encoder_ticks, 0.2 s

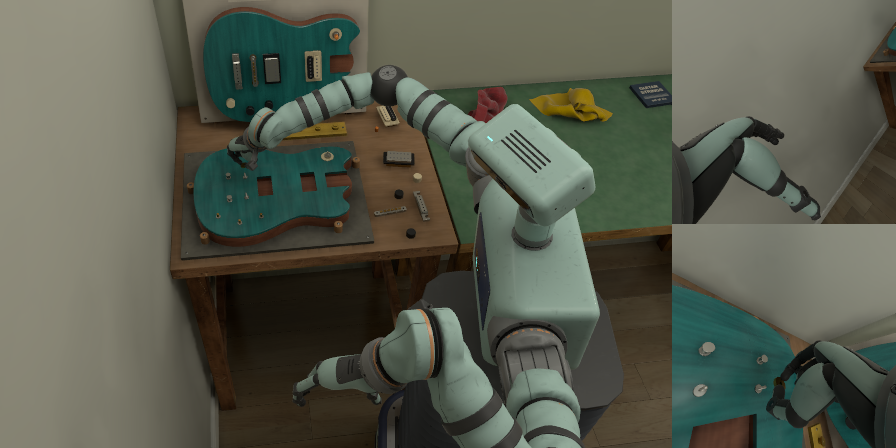R joints 82 68 -84 77 82 -75 86, 621 -413 83, -7 -11 -99, 87 -49 -1, 4, tips 15 27 90, 15 50 92, 6 37 53. L joints -10 112 65 110 146 -115 76, 348 345 414, 0 0 -100, -100 0 0, 81, tips 13 10 103, 18 -89 104, 3 -90 105. Torso joints 267. Base. Camera 345 726 1223, 2 -65 -76, -100 -6 2
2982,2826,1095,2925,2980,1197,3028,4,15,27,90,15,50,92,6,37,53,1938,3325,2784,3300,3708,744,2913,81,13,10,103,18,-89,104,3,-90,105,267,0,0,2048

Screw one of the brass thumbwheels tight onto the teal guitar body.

2964,2811,1090,2918,2954,1208,3055,0,15,32,88,16,42,88,6,37,53,1939,3323,2785,3301,3710,742,2914,81,13,10,103,18,-89,104,3,-90,105,267,0,0,2048
